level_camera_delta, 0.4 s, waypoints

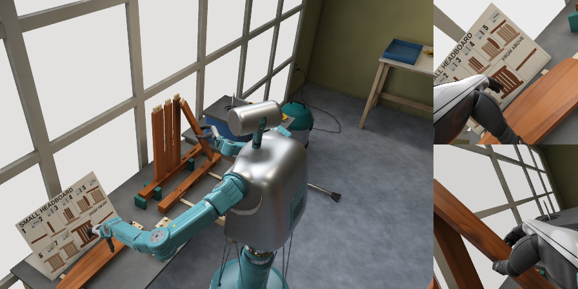R -28 1155 1689, -90 31 31, 23 -26 94, 39, tips 15 20 124, 20 74 126, 4 74 125. L -438 1376 1094, -6 100 -2, 82 4 -58, 96, tips 15 21 118, 21 -114 119, 4 -115 121. Base. Camera 1474, 3 59 81, 100 -6 0

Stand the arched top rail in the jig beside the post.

R472465537491519529485t503537487i500475493m500487496 L487510482502495494500t500500500i500500501m500500500 B500500500
